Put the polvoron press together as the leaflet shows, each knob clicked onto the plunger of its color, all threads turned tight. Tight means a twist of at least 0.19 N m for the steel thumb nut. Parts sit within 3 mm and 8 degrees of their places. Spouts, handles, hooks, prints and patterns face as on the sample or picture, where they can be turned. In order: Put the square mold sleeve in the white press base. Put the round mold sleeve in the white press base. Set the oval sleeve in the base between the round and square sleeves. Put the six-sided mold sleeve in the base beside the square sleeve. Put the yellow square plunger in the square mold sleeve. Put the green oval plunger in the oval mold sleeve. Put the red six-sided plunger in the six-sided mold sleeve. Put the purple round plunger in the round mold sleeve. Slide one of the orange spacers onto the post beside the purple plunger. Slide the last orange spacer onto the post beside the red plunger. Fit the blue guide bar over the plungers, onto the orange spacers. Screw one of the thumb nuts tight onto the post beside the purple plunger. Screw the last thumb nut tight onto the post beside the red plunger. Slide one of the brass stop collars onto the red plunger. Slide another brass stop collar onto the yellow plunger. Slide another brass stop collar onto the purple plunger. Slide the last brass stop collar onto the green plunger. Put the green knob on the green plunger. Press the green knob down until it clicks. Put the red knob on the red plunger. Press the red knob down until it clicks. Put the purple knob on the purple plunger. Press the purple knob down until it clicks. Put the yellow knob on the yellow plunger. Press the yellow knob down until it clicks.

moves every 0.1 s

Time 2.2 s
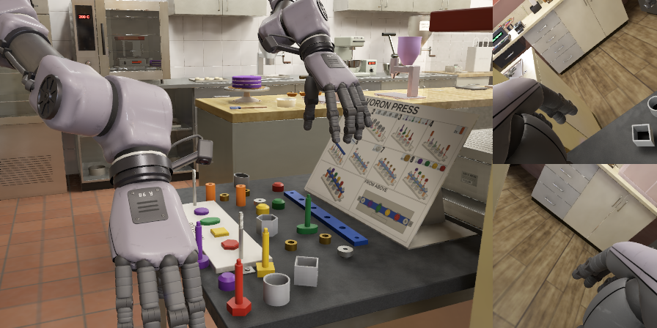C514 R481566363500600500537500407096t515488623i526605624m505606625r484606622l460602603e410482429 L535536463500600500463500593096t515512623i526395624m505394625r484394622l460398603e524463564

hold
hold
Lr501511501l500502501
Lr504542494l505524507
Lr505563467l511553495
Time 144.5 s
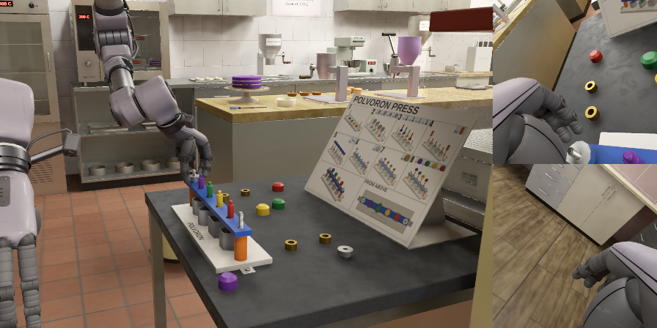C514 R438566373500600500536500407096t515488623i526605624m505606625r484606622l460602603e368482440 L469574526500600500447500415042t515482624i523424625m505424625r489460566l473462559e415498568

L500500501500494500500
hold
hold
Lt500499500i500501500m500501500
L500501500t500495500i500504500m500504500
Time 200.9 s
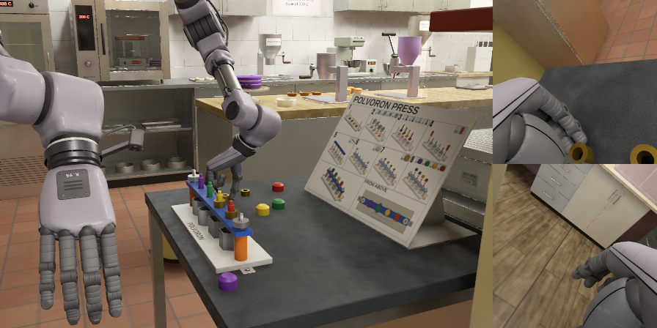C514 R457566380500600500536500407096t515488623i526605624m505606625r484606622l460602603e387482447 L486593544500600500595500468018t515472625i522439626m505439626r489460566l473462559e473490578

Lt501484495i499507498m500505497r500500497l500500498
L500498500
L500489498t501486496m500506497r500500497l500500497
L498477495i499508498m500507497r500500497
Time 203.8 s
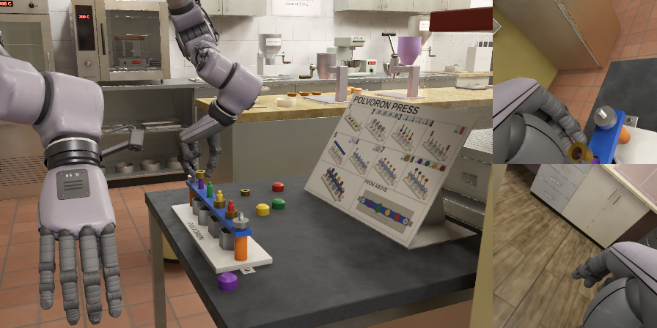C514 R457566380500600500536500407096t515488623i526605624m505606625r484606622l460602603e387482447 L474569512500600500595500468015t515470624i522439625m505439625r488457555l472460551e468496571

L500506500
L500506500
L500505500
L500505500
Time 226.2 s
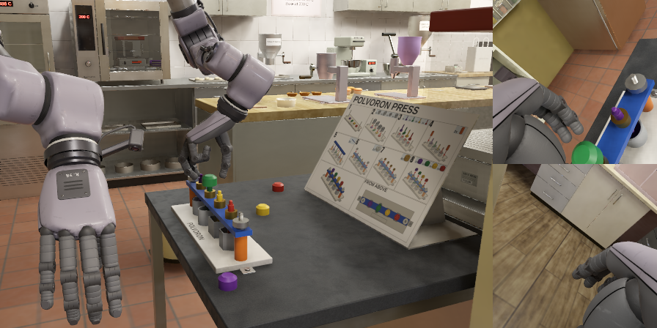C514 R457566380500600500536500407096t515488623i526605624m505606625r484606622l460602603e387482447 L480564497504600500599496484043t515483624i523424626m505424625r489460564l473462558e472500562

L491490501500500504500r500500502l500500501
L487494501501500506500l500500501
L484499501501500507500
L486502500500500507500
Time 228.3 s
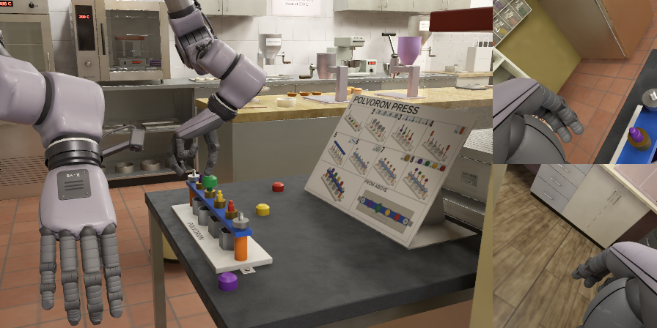C514 R457566380500600500536500407096t515488623i526605624m505606625r484606622l460602603e387482447 L472563497497600500599503484041t515480624i523424626m505424625r489460566l473462559e469500563

L500496500t501506501
L501495500
Lt500500499
Lt499497499
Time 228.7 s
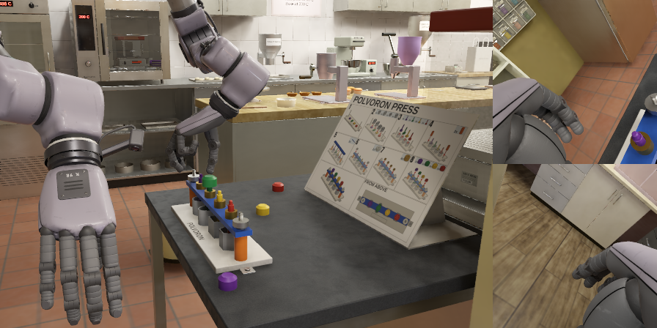C514 R457566380500600500536500407096t515488623i526605624m505606625r484606622l460602603e387483447 L472561497494600501599506484046t516486625i523424626m505424625r489460566l473462559e471499563

hold
L501499501t500500499i500498500m500498500
L506496507t500503500i500495500m500496500
L512493516m500496500
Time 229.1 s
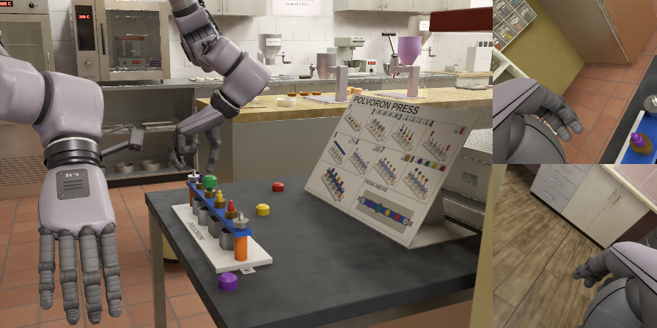C514 R457566380500600500536500407096t515488623i526605624m505606625r484606622l460602603e387482447 L473561498493600501599507484047t515484624i523422626m505422626r489460566l473462559e474498564

L521496528500500499500
L527501537
L530506542500500499500
L531509541
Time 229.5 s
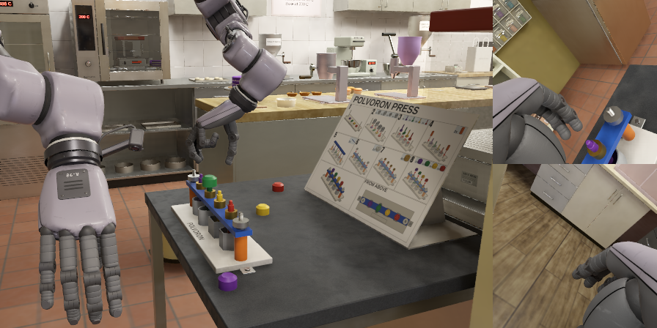C514 R457566380500600500536500407096t515488623i526605624m505606625r484606622l460602603e387482447 L484561513495600501599505484051t515486625i524420626m505420626r489460566l473462559e489482575

L531512542500500499500
L530513541
L530514541499500498500
L530514540
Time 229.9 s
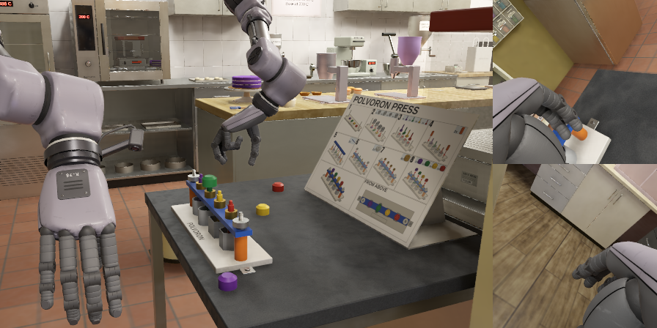C514 R457566380500600500536500407096t515488623i526605624m505606625r484606622l460602603e387482447 L496566530496600500599504485051t515486625i524420626m505420626r489460566l473462559e500467579

L530516541
L529517540500500499500
L529518539500500498500
L529519539
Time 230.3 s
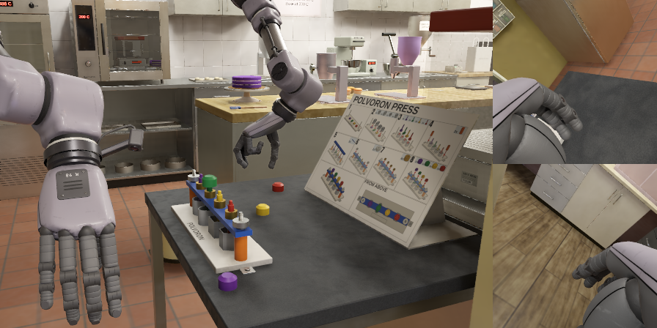C514 R457566380500600500536500407096t515488623i526605624m505606625r484606622l460602603e387482447 L510573547498600500599502485051t515486625i524420626m505420626r489460566l473462559e501464580

L528522538
L527524536501500498500
L521523528
L513520518
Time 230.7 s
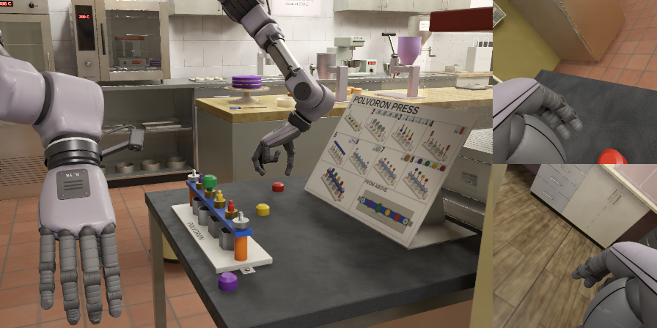C514 R457566380500600500536500407096t515488623i526605624m505606625r484606622l460602603e387482447 L521582562500600500599500485051t515486625i524420626m505420626r489460566l473462559e497473576

L506513508
L501505502
hold
hold
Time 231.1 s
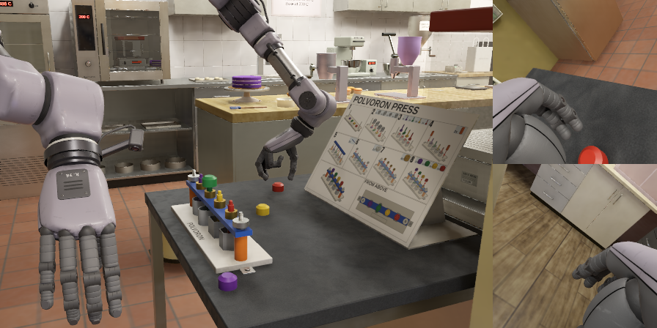C514 R457566380500600500536500407096t515488623i526605624m505606625r484606622l460602603e387482447 L522586564500600500599500485051t515486625i524420626m505420626r489460566l473462559e496477573

L500507500t500497500i500502500m500502500
L500513500t500494500i500505500m500505500
L499514499m500505500
L500512499t500495500i499505500m500505500
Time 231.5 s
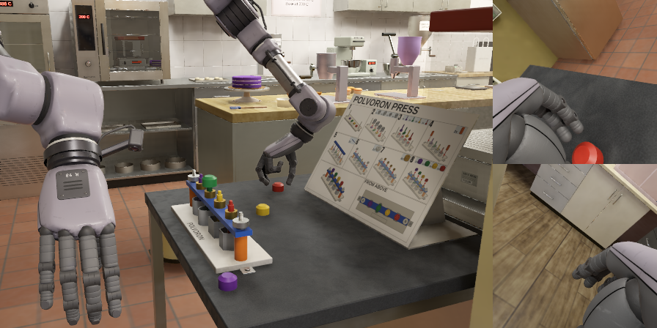C514 R457566380500600500536500407096t515488623i526605624m505606625r484606622l460602603e387482447 L522590564500600500599500485043t515482625i523424626m505424626r489460566l473462559e494482570

L500509500t500495500i499506500m500505500
L500506500i499506500m500505500
L500503500t500495500i499506500m500505500
Lt500495500i499506500m500505500
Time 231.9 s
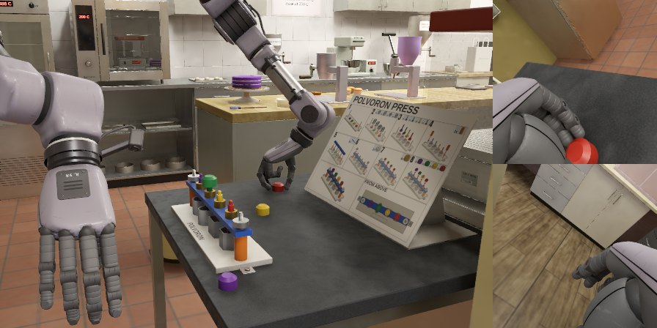C514 R457566380500600500536500407096t515488623i526605624m505606625r484606622l460602603e387482447 L522593564500600500599500485031t515477625i522431626m505430626r489460566l473462559e493485566

Lt500495500i499506500m500506500
Lt500500499i500501500m500506500
Lt500496499i500503499m500501499
Lt501487497i499507498m500503498r500500499l500500499
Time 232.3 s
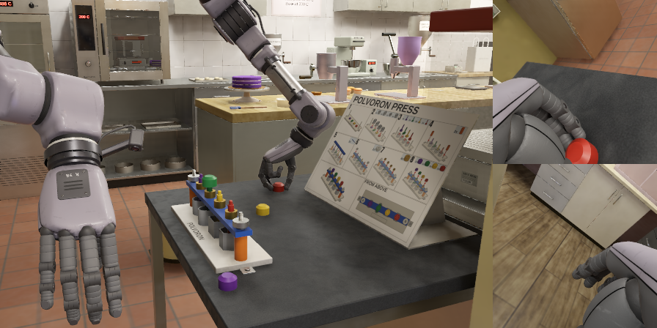C514 R457566380500600500536500407096t515488623i526605624m505606625r484606622l460602603e387482447 L522593564500600500599500485027t515477625i522433626m505435626r489460566l473462559e493485566

Lt502480495i499510497m500506497r500500497l500500497
hold
L500498500t502482495i499510497m500508497r500500497l500500498
L499488496t502482495r500500497l500500498
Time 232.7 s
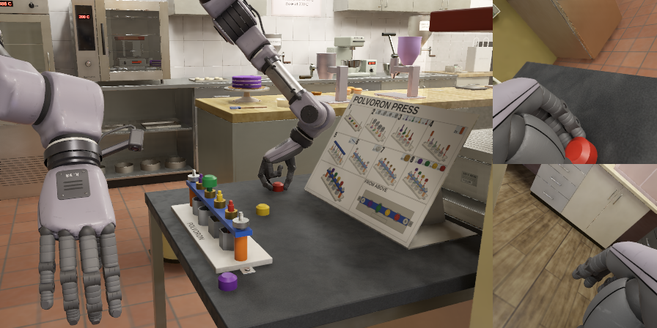C514 R457566380500600500536500407096t515488623i526605624m505606625r484606622l460602603e387482447 L522592564500600500599500485025t515474624i522434626m505434625r489460563l473462557e493485566

L498476491500499500500t502481495i499511497l500500498
L495468480499496500500t502480494m500508497r500500497l500500498
L490466468499494500500t502478493i499512496m500509496l500499498
L486469459500493501500t502476492i499513496m500510496r500499497l500499498
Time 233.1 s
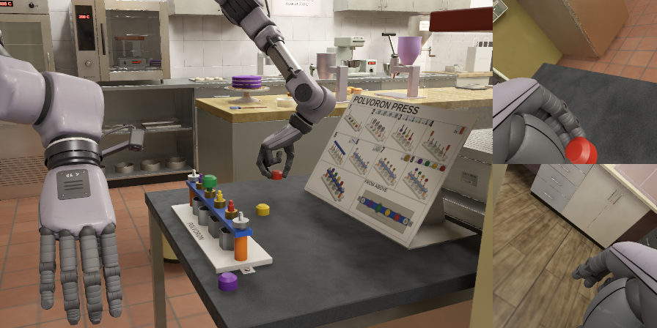C514 R457566380500600500536500407096t515488623i526605624m505606625r484606622l460602603e387482447 L520582558501600500599499488024t515474624i522434626m505434625r489460560l473462554e498472576

L485473455500492501500l500499498
L485478453499491501500r500499498l500499498
L485480452499491501500r500499499
L485483450499491501500
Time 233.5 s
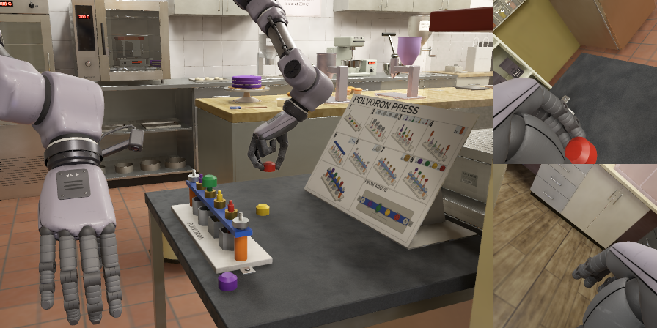C514 R457566380500600500536500407096t515488623i526605624m505606625r484606622l460602603e387482447 L514572539501600500600499500024t514473624i522434625m505434625r488459557l472461552e504464577

L486485450500491500500r500499499l500499499
L486487451500491500500
L485488451499491501500
L485490451499491501500
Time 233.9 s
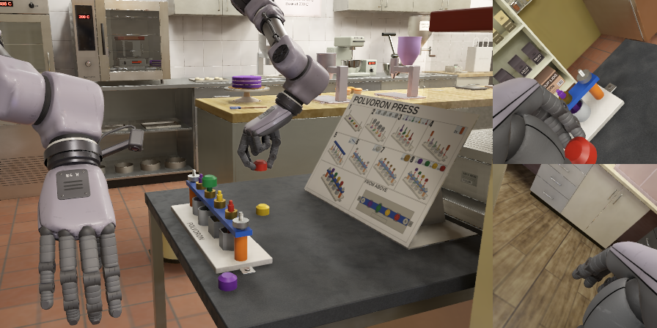C514 R457566380500600500536500407096t515488623i526605624m505606625r484606622l460602603e387482447 L507565515500600501599500514024t514473624i522434625m505434625r488458556l472460551e503469573

L485491450499491500500
L485492449500491500500
L485494451500491500500
L485495450499491500500
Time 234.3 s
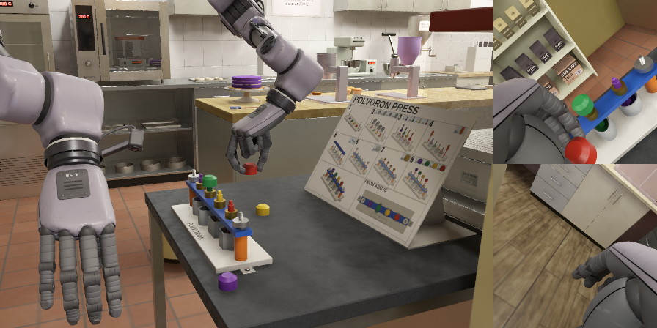C514 R457566380500600500536500407096t515488623i526605624m505606625r484606622l460602603e387482447 L501561495500600501596500527024t514473624i522434625m505434625r488458556l472460551e496483566

L484497448499491500500
L485500450500491500500
L485502451500491499500
L489507461500493499500t504477492
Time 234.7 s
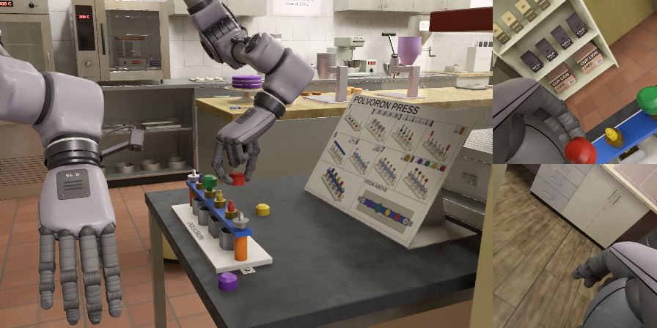C514 R457566380500600500536500407096t515488623i526605624m505606625r484606622l460602603e387482447 L494561473500600500592500540024t514473624i522434625m505434625r488457556l472460551e484498551

L492510473500495500500
L496507487
hold
hold
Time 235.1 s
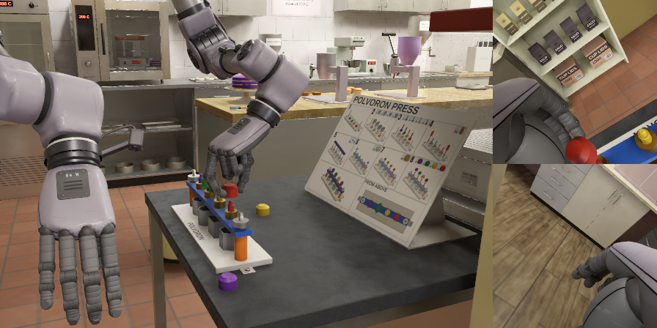C514 R457566380500600500536500407096t515488623i526605624m505606625r484606622l460602603e387482447 L492564466500600500590500544024t516473624i522434625m505435625r488457556l472460551e479502543

hold
L500501500
L501502500
L502503501t502477493
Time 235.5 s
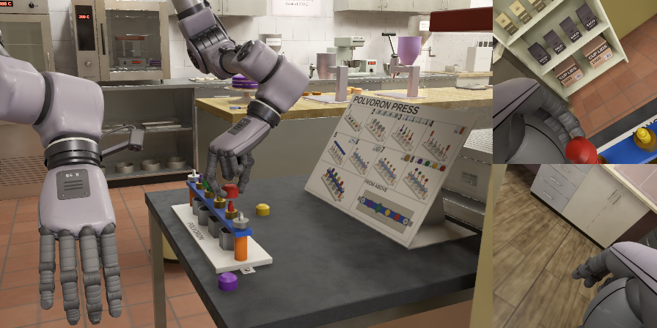C514 R457566380500600500536500407096t515488623i526605624m505606625r484606622l460602603e387482447 L492564466500600500590500544024t516473624i522434625m505435625r488457556l472460551e479502543

L502504501
L501505500
L500506500
L500505500
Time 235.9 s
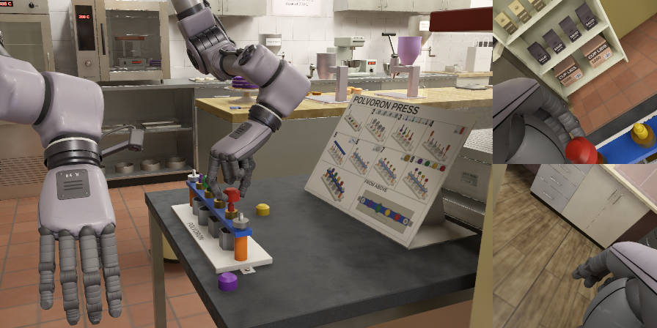C514 R457566380500600500536500407096t515488623i526605624m505606625r484606622l460602603e387482447 L493566466500600500590500544024t515473624i522434625m505435625r488457556l472460551e479502542

L500504500
L500504500
L500505500
L500504500
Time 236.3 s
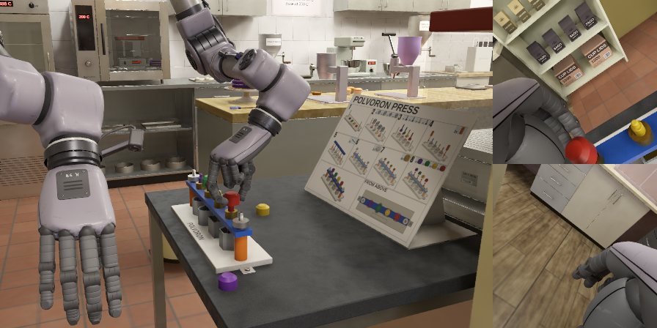C514 R457566380500600500536500407096t515488623i526605624m505606625r484606622l460602603e387482447 L493568466500600500590500544024t515473624i522434625m505435625r488457556l472460551e478503542

L500503500
L500500500
hold
hold
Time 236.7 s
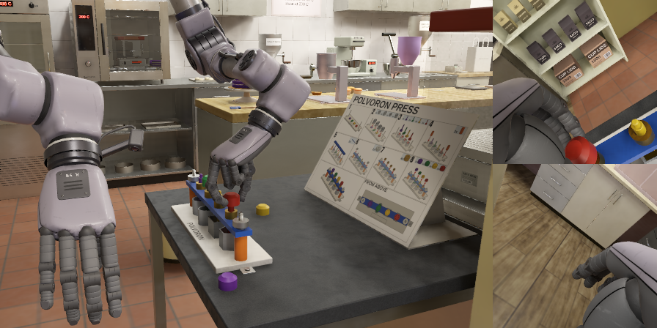C514 R457566380500600500536500407096t515488623i526605624m505606625r484606622l460602603e387482447 L493568466500600500590500544024t515473624i522434625m505435625r488457556l472460551e478503542

hold
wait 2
L500499500t501480494i499511497m500508497
Lt500492498i500505499m500503499
Lt501500500i500499500m500499500
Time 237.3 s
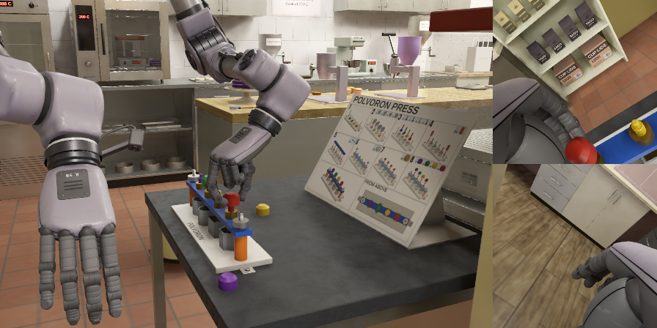C514 R457566380500600500536500407096t515488623i526605624m505606625r484606622l460602603e387482447 L493568466500600500590500544025t515474624i522434626m505434625r488457556l472460551e478503542

Lt501501500
hold
Lt500501500i500499500m500499500
Lt500502500i500498500m500498500
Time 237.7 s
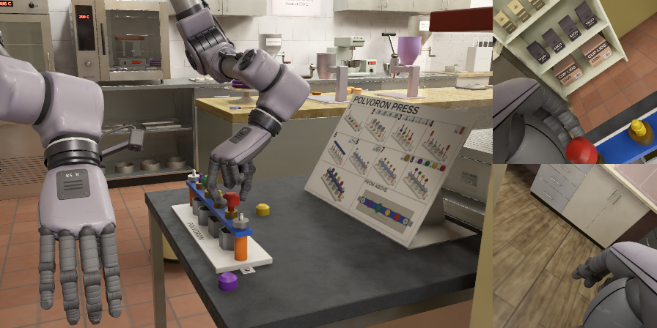C514 R457566380500600500536500407096t515488623i526605624m505606625r484606622l460602603e387482447 L493568466500600500590500544029t516476624i522431626m505432625r488457556l472460551e478503542

L500499500t500505500i501494500m500493500r500501502l500501502
L500494500t500507500i501493500m500492500r500501505l501502505
L500490500t499505500r500503506l501503506
L499487500r500502506l500501505
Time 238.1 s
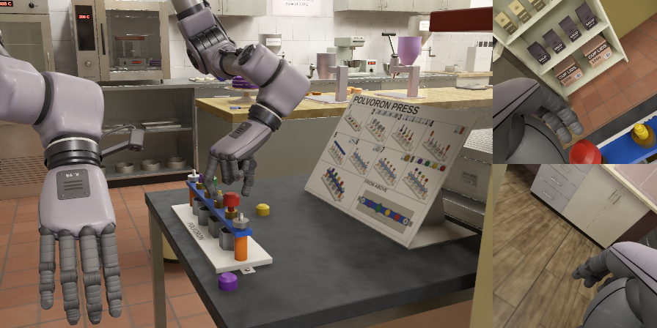C514 R457566380500600500536500407096t515488623i526605624m505606625r484606622l460602603e387482447 L493565466500600500590500544043t515482624i523424626m505424625r489460561l473463556e479502542

L496486498500500501500r500501505l500500504
L491489495499500502500
L486494492498500504500
L484499492498500504500r500500501
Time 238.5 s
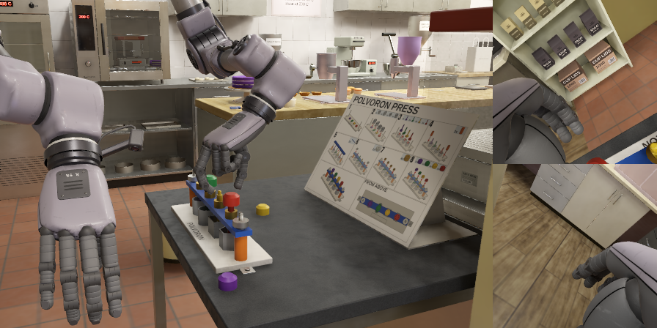C514 R457566380500600500536500407096t515488623i526605624m505606625r484606622l460602603e387482447 L489561464497600499590503544043t515483624i523424626m505424625r489460565l473462559e478502543

L486502493498500503500
L492502496499500502500
hold
hold
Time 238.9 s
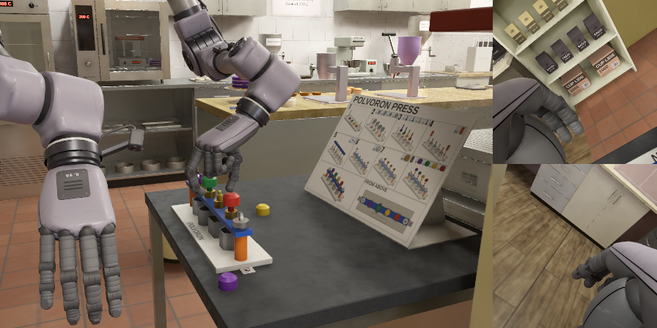C514 R457566380500600500536500407096t515488623i526605624m505606625r484606622l460602603e387482447 L485562462494600497590507544043t515483624i523424626m505424625r489460566l473462559e476504542

L500500500
hold
L501501500
L502503500
L501505500
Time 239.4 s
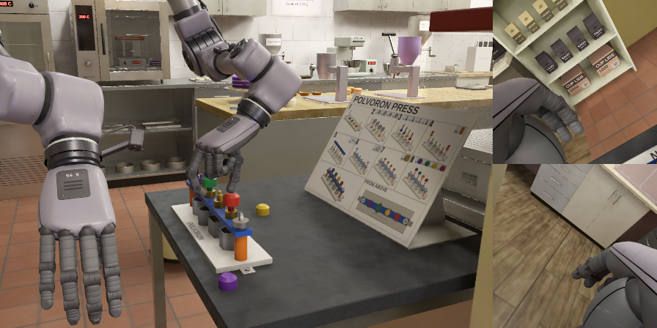C514 R457566380500600500536500407096t515488623i526605624m505606625r484606622l460602603e387482447 L486562462494600497590507544043t515483624i523424626m505424625r489460566l473462559e476504542

L499507501
L498510502
L498513503
L497514503
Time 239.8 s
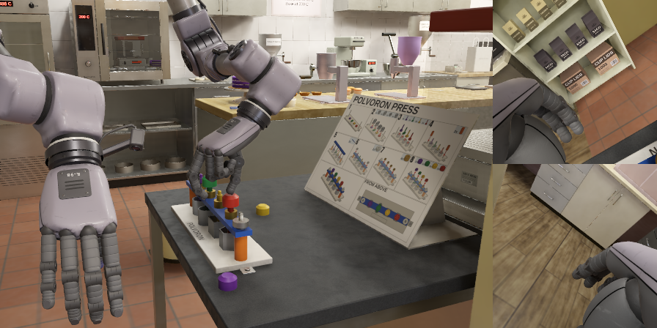C514 R457565380500600500536500407096t515488623i526605624m505606625r484606622l460602603e387482447 L486563462495600497590505544041t516480623i523424626m505424625r489460566l473462559e475504541

L496515504
L495516504t499504502
L495515504t499505502
L495510503t499506503
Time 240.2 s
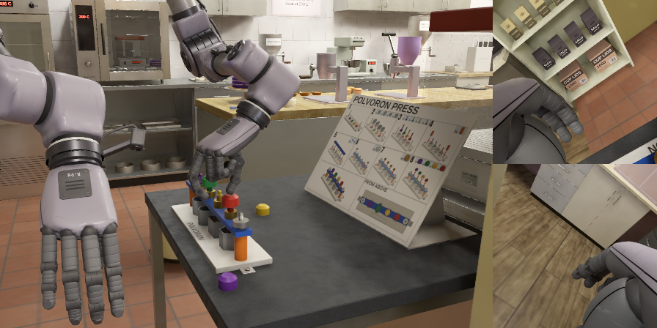C514 R457565380500600500536500407096t515488623i526605624m505606625r484606622l460602603e387482447 L486563462497600498590504544039t516478623i523424626m505424625r489460566l473462559e474504541

L496505502t498507503
L498500501t499507502
L499495500t499505501
L500495499
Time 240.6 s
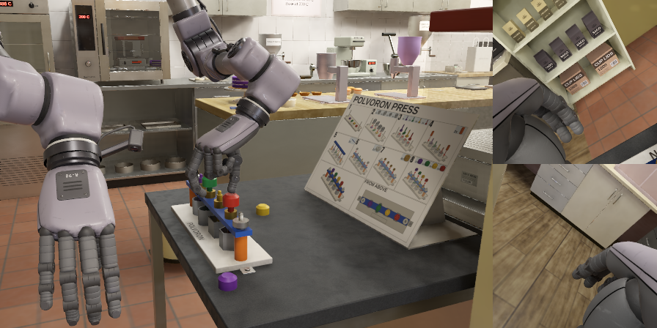C514 R457566380500600500536500407096t515488623i526605624m505606625r484606622l460602603e387483447 L486562462495600498590505544045t514485626i523424626m505424625r489460566l473462559e476504541

Lt500499499
Lt501497499
hold
L501499499t500500499i500498500m500498501
L502494493500497500500t500504500i500496500m500496501
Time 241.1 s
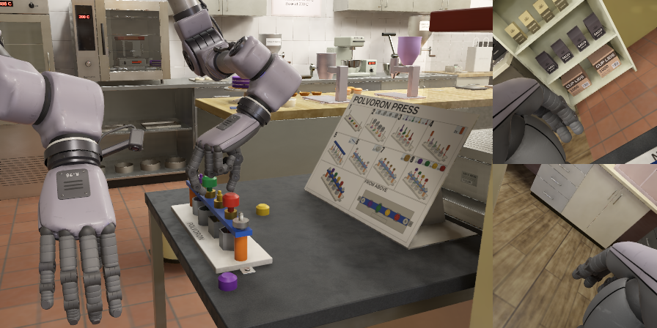C514 R457566380500600500536500407096t515488623i526605624m505606625r484606622l460602603e387482447 L486561462494600497590507544044t515483625i523424626m505424625r489460566l473462559e476503541

L503491485501494499500m500496500
L506499471501490499500
L508513460502487498500t500501500
L508524456502485498500
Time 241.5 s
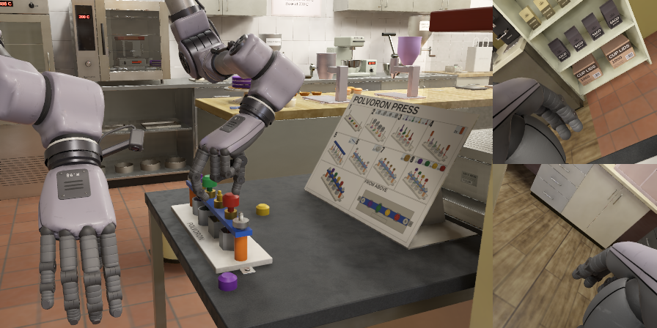C514 R457566380500600500536500407096t515488623i526605624m505606625r484606622l460602603e387482447 L488561453495600498584505553051t515487625i523420626m505420625r489460566l473462559e474505532

L507531459501486497500
L507538465501488497500
L506542471501490497500
L504540480500493498500
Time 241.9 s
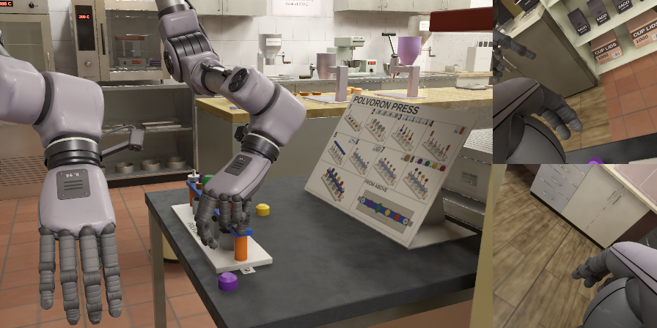C514 R457566380500600500536500407096t515488623i526605624m505606625r484606622l460602603e387482447 L491577436498600501572501570052t515487625i523420626m505420625r489460566l473462559e469505513

L502532490500496498500
L501519498
hold
hold
